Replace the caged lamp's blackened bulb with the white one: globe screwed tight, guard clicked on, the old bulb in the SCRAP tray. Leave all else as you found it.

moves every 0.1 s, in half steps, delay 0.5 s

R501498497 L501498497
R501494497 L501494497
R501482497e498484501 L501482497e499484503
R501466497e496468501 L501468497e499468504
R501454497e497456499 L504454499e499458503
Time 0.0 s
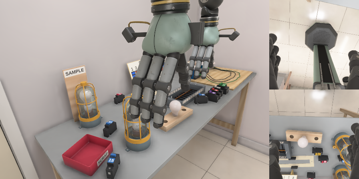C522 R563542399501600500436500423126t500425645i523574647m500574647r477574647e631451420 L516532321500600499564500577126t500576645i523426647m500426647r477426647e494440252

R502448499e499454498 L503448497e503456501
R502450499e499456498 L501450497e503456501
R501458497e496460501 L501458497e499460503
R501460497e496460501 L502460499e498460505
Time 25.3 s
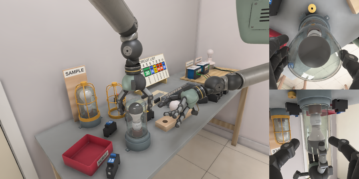C522 R527585402408535483519500402053t500463645i523599632m500535646r477603629e669551426 L497578396500600500600500492089t500555645i523448647m500448646r477448647e474465339

Lt500464495i500516499m500520499r500516499
R504498501 Li500516499
L503498501t500464493i500520498m500523498r500518498
Lt500466494i500519498m500522498r500517498
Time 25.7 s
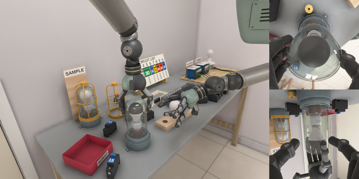C522 R527585402408535483519500402053t500463645i523599632m500535646r477603629e669551426 L497578396500600500599500484086t500553645i523454647m500449646r477455647e474464339

Lt500469495i500517498m500521498r500516498
Lt500472497i500516499m500520499r500514499
Lt500474497i500515499m500518499r500513499
L503498501500484500500t500475497i500514499
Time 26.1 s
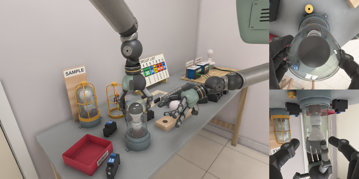C522 R527585402408535483519500402053t500463645i523599632m500535646r477603629e669551426 L497578396500600500599500484081t500550645i523456647m500451647r477458647e474464339

L503498501500460500500t500476498m500517499r500512499
L503498501500432500500
L503498501502406499500t500476498i500513499e499510492
L502498499502392499500
R503498501 L500498500500390500500
L500498500500390500500m500516499
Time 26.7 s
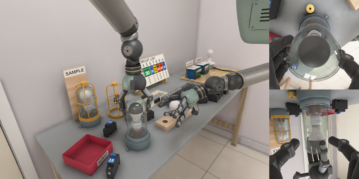C522 R527585402408535483519500402053t500463645i523599632m500535646r477603629e669551427 L497578396500600500600500493081t500550645i523456647m500451647r477458647e474465340

L500498500502390499500t500477498r500511499e499512492
L499498498502388499500
L499498498500390500500
L499498498500390500500
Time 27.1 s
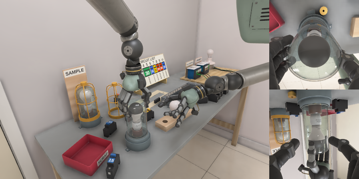C522 R527585402408535483519500402053t500463645i523599632m500535646r477603629e669550427 L498577396500600500581500559082t500550645i523456647m500451647r477458647e474467338

L499498496503390501500e500510489
L499498496503390501500
L499498496500390500500
L500498494500390500500
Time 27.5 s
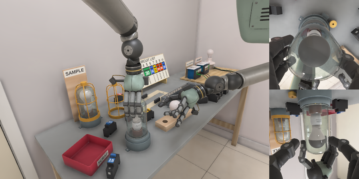C522 R527585402408535483519500402053t500463645i523599632m500535646r477603629e669550427 L498577397500600500511500599082t500550645i523456647m500451646r477458647e474470337

L500498494501390502500e500510489
L500498494501390502500
L502498493501390502500
L502498493501390502500e501506496
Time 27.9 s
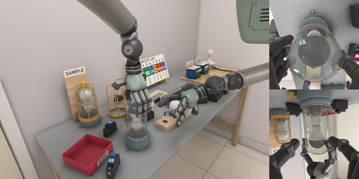C522 R527585402408535483519500402053t500463645i523599632m500535646r477603629e669551427 L498577397500600500434500575082t500550645i523456647m500451646r477458647e474473336

L502498493501390502500
L504498492498390501500e499494504
L504498494498390501500e498488505
L504498494498390501500
